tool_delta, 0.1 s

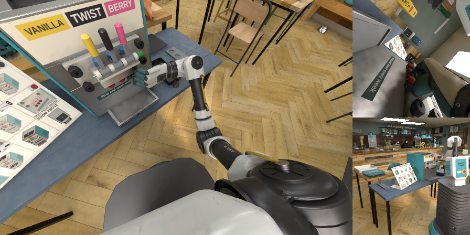R -152 340 359, -96 -6 28, -28 -1 -96, 10, tips 19 30 124, 16 65 125, 7 45 63, -10 43 56, -22 42 51. Base. Head -20 52. Camera 1245, 6 89 45, 100 -7 0

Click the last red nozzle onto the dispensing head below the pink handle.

R496500501500500500490t501530488i505471487m500500500r500500500l500500500 B500500500
